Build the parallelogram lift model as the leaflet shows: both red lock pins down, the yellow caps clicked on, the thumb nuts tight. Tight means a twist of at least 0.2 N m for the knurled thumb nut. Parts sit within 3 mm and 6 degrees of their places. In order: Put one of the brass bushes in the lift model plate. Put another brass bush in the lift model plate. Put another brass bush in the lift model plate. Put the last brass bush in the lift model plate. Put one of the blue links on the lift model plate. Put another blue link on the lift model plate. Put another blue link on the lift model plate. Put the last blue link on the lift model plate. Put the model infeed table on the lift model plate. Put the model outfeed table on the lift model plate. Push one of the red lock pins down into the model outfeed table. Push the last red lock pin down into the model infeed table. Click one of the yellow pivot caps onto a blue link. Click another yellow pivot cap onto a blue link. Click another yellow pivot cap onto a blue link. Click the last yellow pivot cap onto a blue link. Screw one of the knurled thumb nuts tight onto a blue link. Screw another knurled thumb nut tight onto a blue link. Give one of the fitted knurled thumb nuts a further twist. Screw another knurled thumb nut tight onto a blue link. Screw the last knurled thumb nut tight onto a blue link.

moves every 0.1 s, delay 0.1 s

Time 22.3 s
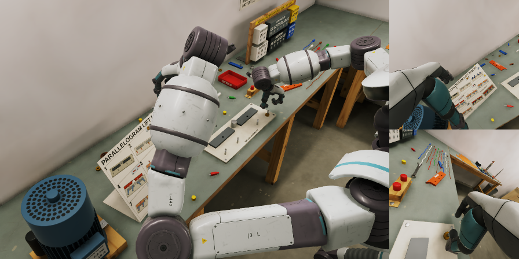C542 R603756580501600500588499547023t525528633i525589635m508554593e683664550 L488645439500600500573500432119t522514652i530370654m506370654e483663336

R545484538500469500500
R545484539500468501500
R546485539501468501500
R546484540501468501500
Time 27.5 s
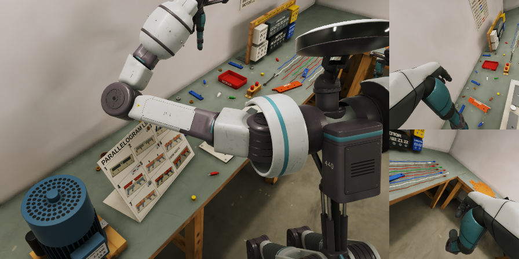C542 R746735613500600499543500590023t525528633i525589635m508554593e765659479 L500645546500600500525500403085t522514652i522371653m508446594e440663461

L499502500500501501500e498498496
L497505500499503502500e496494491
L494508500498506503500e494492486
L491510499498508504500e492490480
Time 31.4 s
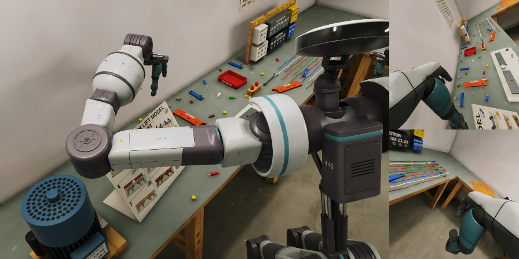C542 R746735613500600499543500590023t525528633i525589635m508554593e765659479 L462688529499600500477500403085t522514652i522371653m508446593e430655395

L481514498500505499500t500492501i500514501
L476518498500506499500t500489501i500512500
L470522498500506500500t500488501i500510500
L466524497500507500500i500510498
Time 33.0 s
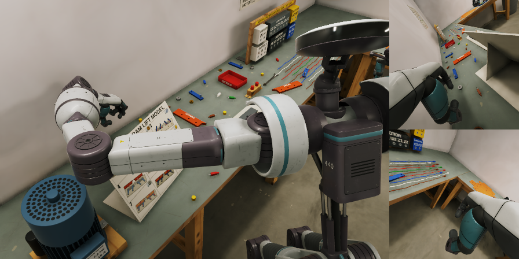C542 R746735613500600499543500590023t525528633i525589635m508554593e765659479 L409731513500600501436500423020t523471634i526417634m508445592e431659394

L477530469499509500500t501497499m500500501
L479529468499509501500t501492497i501506498m500500499
L480529467500509501500t501485495i502514495m500500496
L481531467500509500500t500500499i500499500m500500501
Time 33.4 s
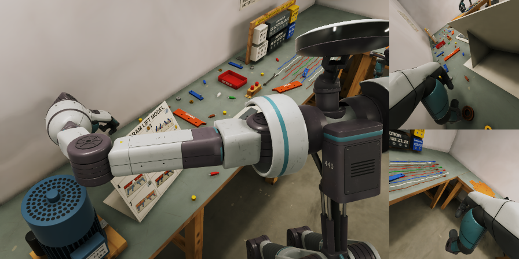C542 R746735613500600499543500590023t525528633i525589635m508554593e765659479 L400743500500600500426500433016t525468633i526418634m508446592e431660393

L482532469499509500500t500503501i499493502m500500502
L484533473499508500500t499506503
L488531478499505501500e498503506
L491528484500503501500e498501507
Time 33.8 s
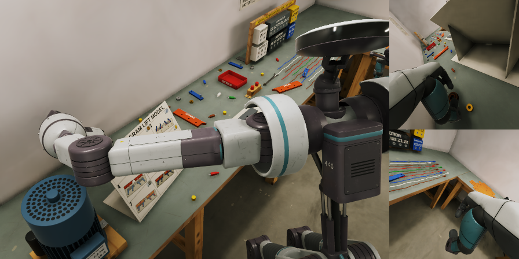C542 R746735613500600499543500590023t525528633i525589635m508554593e765659479 L393756488501600500419501442018t524469633i525415635m508446593e431662394

L494523490e498500507
L496519493
L498514497
L500510499
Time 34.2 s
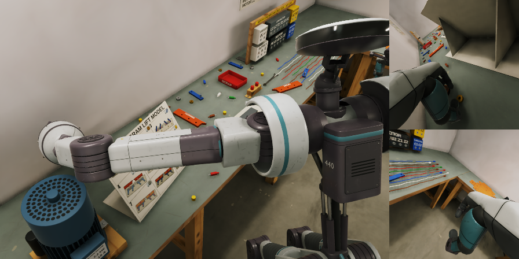C542 R746736613500600499543500590023t525528633i525589635m508554593e765659479 L390765484500600501418501443018t524469634i525415635m508446593e430662397

L500506500
L500503500
hold
hold
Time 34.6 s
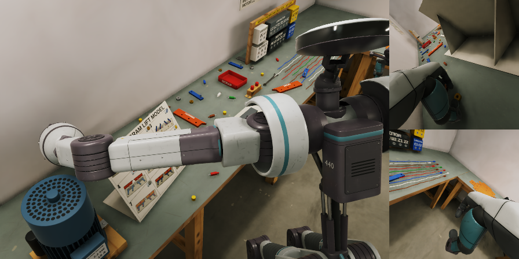C542 R746735613500600500543500590023t525528633i525589635m508554593e765659479 L390768483500600501418500443018t524469634i525415635m508446593e430663398

hold
L500507499
L500513498499500500500
L500515498
L500512499
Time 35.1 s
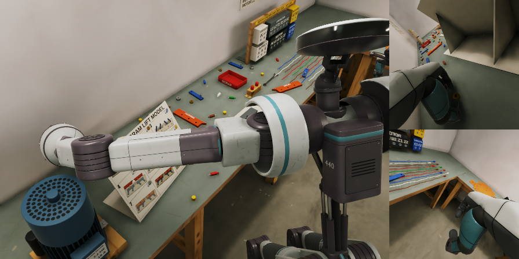C542 R746735613500600500543500590023t525528633i525589635m508554593e765659479 L390770483500600500418500443018t524469634i525415635m508446593e430664399

L500508500
L500506500
hold
hold
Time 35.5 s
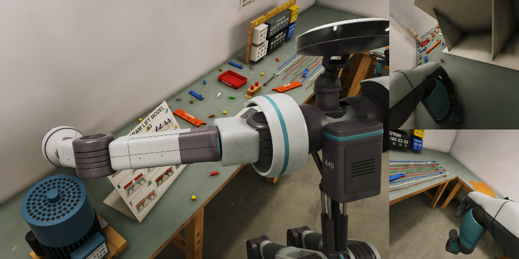C542 R746735613500600499543500590023t525528633i525589635m508554593e765659479 L390774483500600500418500443018t524469634i525415635m508446593e430665401

Lt500498500i500501501
Lt500495500i500504501
hold
Li500504501
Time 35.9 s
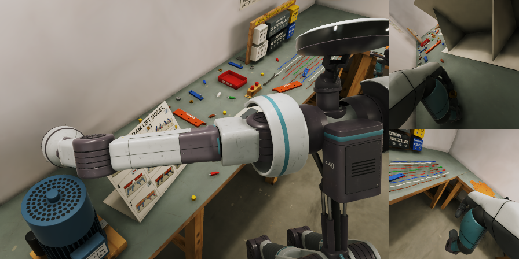C542 R746736613500600500543500590023t525528633i525589635m508554593e765659479 L390774483500600500418500443014t524466634i526417635m508446593e430665401

Lt500498500i500505501
hold
Lt500498499i500505500
Lt500498500i500505500
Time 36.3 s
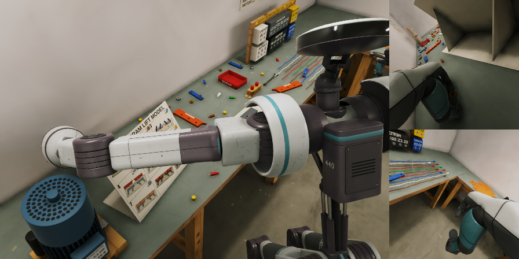C542 R746736613500600499543500590023t525528633i525589635m508554593e765659479 L390774483500600500418500443009t524463634i526422635m508446593e430665401

Lt500502500i500501500
Lt500500499i500501499m500500499
Lt501497498i501503498m500500496
Lt501494497i501505498
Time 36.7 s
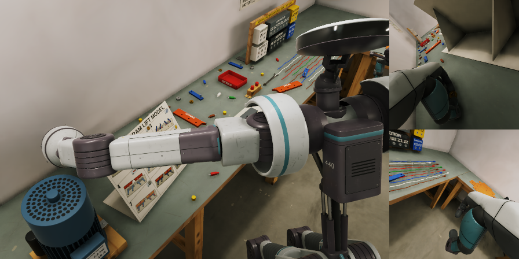C542 R746736613500600499543500590023t525528633i525589635m508554593e765659479 L390774483500600500418500443009t524464633i526424635m508446592e430665401

Lt501495498m500500496
Lt501495499i501505499m500500496
Lm500500496
Lt501494499m500500496
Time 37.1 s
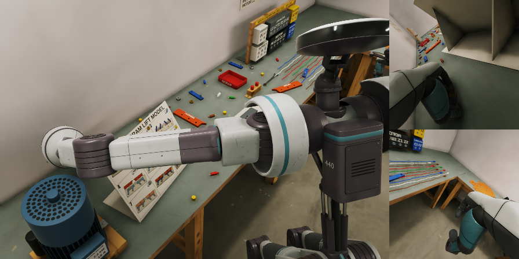C542 R746735613500600500543500590023t525528633i525589635m508554593e765659479 L390774483500600500418500443007t524462632i527425634m508445587e430665401

Li500506498m500500496
L500500500m500500496
L500492500
L500482500t500495498i501505498m500499497
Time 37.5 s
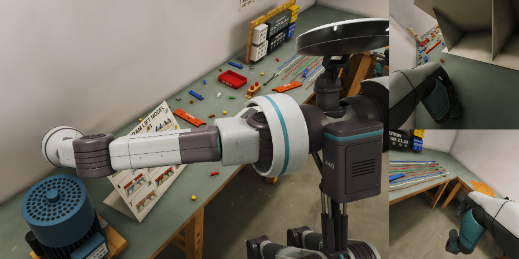C542 R746735613500600500543500590023t525528633i525589635m508554593e765659479 L390774483500600499418500443006t524462633i527425635m508445582e430665401

L500467500t500497499i500503499
L501455500i500502500m500499500
L500444500m500500502
L500440500i500503499
